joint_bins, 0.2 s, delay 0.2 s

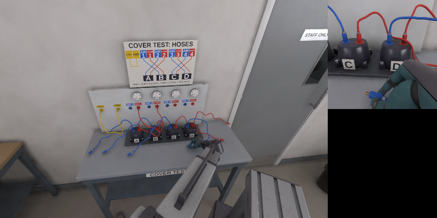R joints 99 73 96 55 -60 -38, 122 -615 882, 58 16 -80, 30 -95 3, 0, tips 21 39 121, 16 61 122, 7 32 71, -8 29 64, -17 31 57. Torso joints 699. Base. Head -64 35. Camera -10 90 1696, 35 -74 -58, -90 -43 0

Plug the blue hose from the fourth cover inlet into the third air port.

128 128 128 128 128 128 1 128 128 128 128 128 128 128 128 128 128 128 128 128 127 132 128 128 128 128 128 128
